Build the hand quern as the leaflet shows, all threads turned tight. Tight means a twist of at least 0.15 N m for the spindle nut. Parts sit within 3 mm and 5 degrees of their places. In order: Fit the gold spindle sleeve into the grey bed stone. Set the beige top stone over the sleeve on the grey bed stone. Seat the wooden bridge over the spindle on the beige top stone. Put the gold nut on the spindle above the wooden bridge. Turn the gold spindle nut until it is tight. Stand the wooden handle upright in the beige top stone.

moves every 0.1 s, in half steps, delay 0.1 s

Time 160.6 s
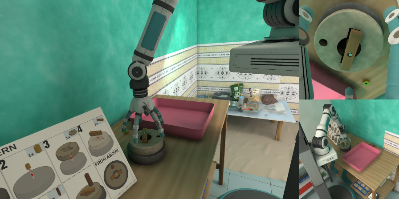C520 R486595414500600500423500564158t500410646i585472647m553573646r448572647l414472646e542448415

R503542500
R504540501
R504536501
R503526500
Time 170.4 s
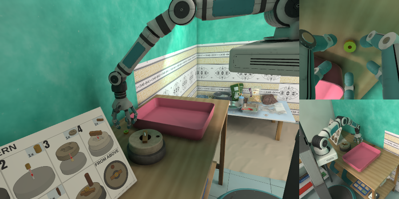C520 R457607458500600500447500585067t500456647i539487647m524533647r477532647l461487647e535481438

R503502500t500504501i498501501m499499501r501498501l502501501
R503508500t500505501i499500502m500500502r500499502l501501502
R501518498t500509500m498497500
R501524498t500506500i494502500m497496500r503496500l505502500
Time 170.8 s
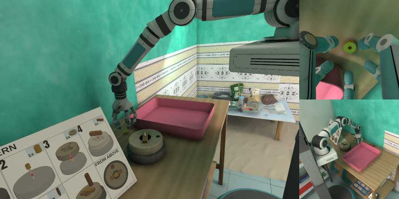C520 R457609458500600500447500585057t500462647i534489647m521529647r479528647l466489647e535483438

R503528500t500505500m497496500l505501500
R503528500t500503499i494502498m497496499r504496498l505501498
R503526500t500513495i483506492m490486493r511485492l517505493
R503524500t500520491i474509486m484478486r516477486l526508486
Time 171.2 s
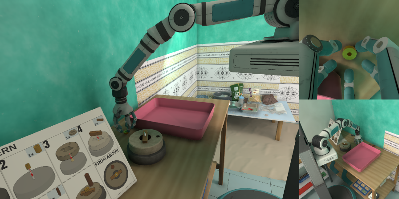C520 R457615458500600500447500585044t500468646i527491646m518524646r483523646l472491646e535490438

R503518500t500515493i480507489m487483489r512483489l521507489
R502510501t500492504i513495506m507510506r492511506l488496506
R503508500t500485507m510515508l482495508
Rt500483508m512517508l482494508
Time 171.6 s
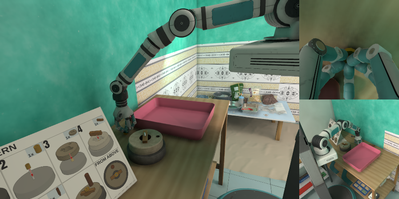C520 R456618458499600500447500585020t500481641i513496639m511516642r491512640l482494642e535493438

Rt500484507i516495507m505506503r494508504l493498503
Rt500497502i511497504m501500500r498503501
R503496500500500500500t500502499i503499501m498498499l502501499
Rt500504499i499501500
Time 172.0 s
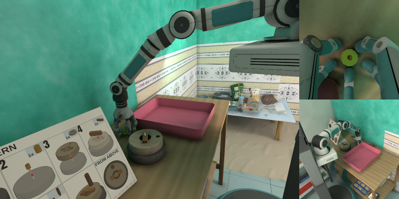C520 R456620458500600500447500585048t500466648i531490647m519526647r482524647l470490647e535494438

hold
R504496501
R507496500
R510494500
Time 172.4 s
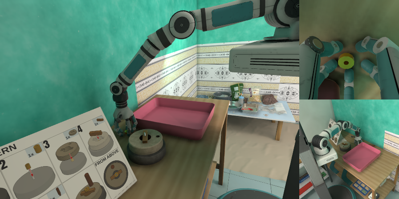C520 R457620458500600500447500585045t500470647i529491647m518525646r482524646l471491646e535493438

R509494501500498500500
hold
hold
hold
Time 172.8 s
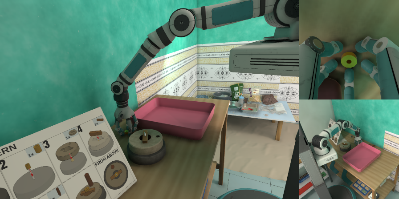C520 R458619458500600500446500584044t500470647i529491647m518525646r482524646l471491646e535492438

Rt500504499i496501499m499498500r502498500l502501500
Rt500508499i493502499m497495500r504495500l506502500
Rt500510500i490503500m495492500r505492500l509503500
Rt500510500i490503500m493491500r506491500l511503500
Rt500502499i496501498m497496498r503496498l505501498
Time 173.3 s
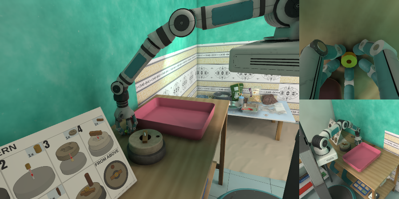C520 R458619458500600500446500584027t500480647i520493647m513518647r487518647l479493647e535492438

Rt500508496i489504494m493490494r507490494l511504494
Rt500513493i483505490m490486490r511484489l516506490
Rt500514493i482506490m489485490r512483489l518506490
Rt500509495i489504494m493491494r508488493l512504494
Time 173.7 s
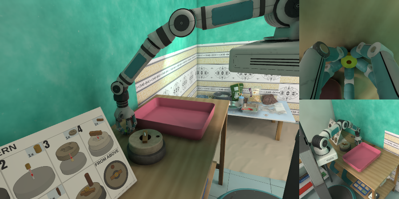C520 R458619458500600500446500584022t500482646i517494645m511515645r489516646l482494645e535492438

Rm494492495l511503494
Ri490504495r507488493
Rt500509496
hold
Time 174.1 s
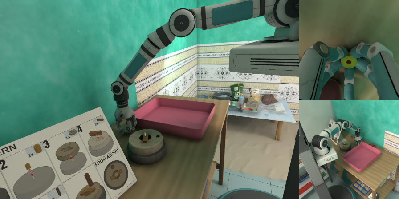C520 R458619458500600500446500584022t500481645i517494645m511515645r488516646l482494645e535492438

R503492500
R503482500
R503464500
R503444500
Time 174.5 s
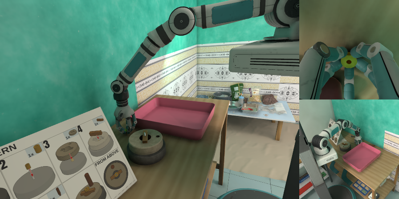C520 R458616458500600500446500584022t500481646i517494645m511515645r488516646l482494645e535488438

R506430495500492500500
R512422486500476500500
R515430479502454501500
R517448476502430501500
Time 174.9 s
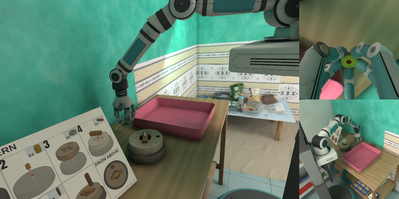C520 R459602456499600500436500577022t500481646i517494645m511515645r488516646l482494645e536476437

R517464476500416500500t500511494i488506493m494490494r508486491l513504493
R516472477500412500500t500512493i486506492m492488493r509484490l515504492
R517476476500412500500t500514492i484507490m491486491r510482488l517505490
R521476471501414498500
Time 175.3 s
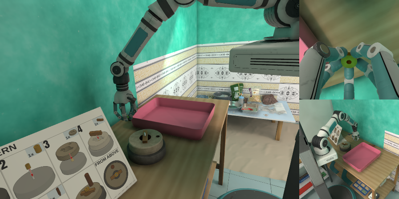C520 R463594450499600500401499516022t500482646i517494645m511515645r488516646l482494645e538463434

R523478467501414498500
R524480466500412500500
R524480466500412500500
R523480467501412498500
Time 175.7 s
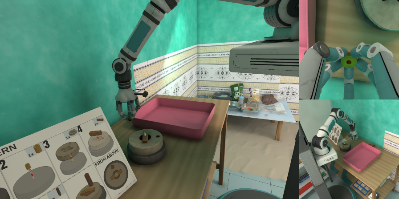C520 R467591443499600500409499460022t500482646i517494645m511515645r488516646l482494645e539457431

R524484466501412498500
R525486464500412500500
R525486464500412500500
R525488464500412500500
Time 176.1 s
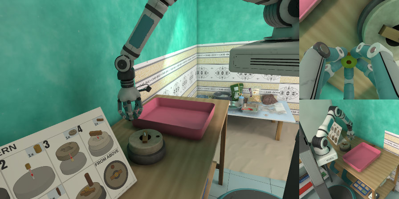C520 R471588436499600500453500411022t500482646i517494645m511515645r488516646l482494645e541451427

R524490466500412500500
R525492464500412500500
R525492464500412500500
R524494466500414500500
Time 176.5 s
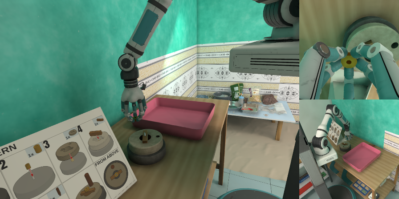C520 R477586427499600500527500404022t500482646i517494645m511515645r488516646l482494645e544446422

R522494469500414500500i485506491m492487492
R522496472501412498500
R521500471501412498500
R522502469498416499500
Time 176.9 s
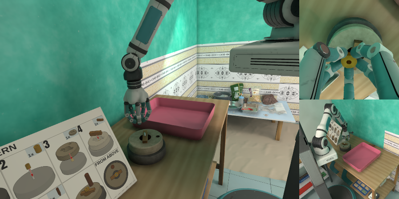C520 R481586420500600500580500441022t500482646i517494645m511515645r488516646l482494645e545443418

R521506471498430499500
R518510474498452499500
R515516479501472498500
R511518488500488500500t500512493i487505493m494489494r510484490l514503492
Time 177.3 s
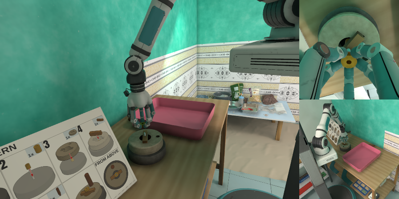C520 R485589414502600500597499476022t500482646i517494645m511515645r488516646l482494645e545444415

R506514495500496500500t500510494i491504495m496492496r507487492l511502494
R504506498
R503500500
hold
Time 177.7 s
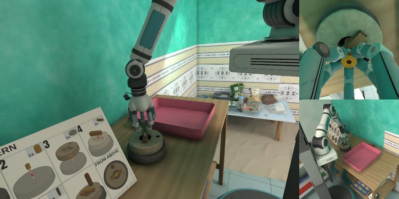C520 R485591414502600500598498478022t500482645i517494645m511515645r488516646l482494645e544445415

hold
R503500500499500502500
R503504500498500503500
R504508501498500503500
R504508501498500503500
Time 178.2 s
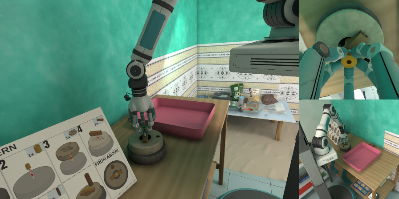C520 R485592413500600499598499478022t500482645i517494645m511515645r488516646l482494645e544445415

R503506500
R503506500
R503506500
R503506500
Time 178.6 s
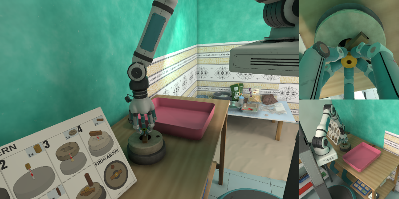C520 R485594413499600498598500478022t500482645i517494645m511515645r488516646l482494645e543447415

R502506501
R502506501
R503504500
hold
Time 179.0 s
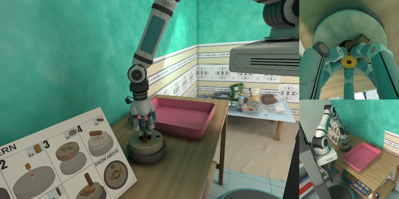C520 R485596414500600498598500478022t500482645i517494645m511515645r488516646l482494645e542448415

Ri489504494m495491495r509486491l512503494
Ri490504495m495492496r508487492l511503495
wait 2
R502498501500542500500
R502498501500586500500
R502498501498602499500i490505494m494491494r508486491l512503493
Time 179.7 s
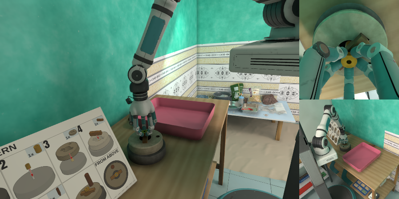C520 R485596413499600499590500457022t500482645i517494645m511515646r488516646l482494645e542448415

R502498501498604499500t499512493i488505493m493489493r509484490l514503492
R503498500498604499500t499513492i485506491m492487491r510482488l516504491
R503498500500604500500t499514492m491486491r511481487
R502498501500604497500
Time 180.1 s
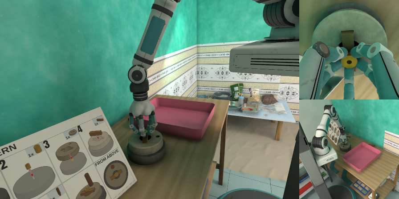C520 R485596413499600498534499406022t500482645i517494645m511515645r488516646l483494645e542448415

R502498501498602499500m491487492l516503491
R502498501498602499500
R502498501498604499500
R500498500500604500500
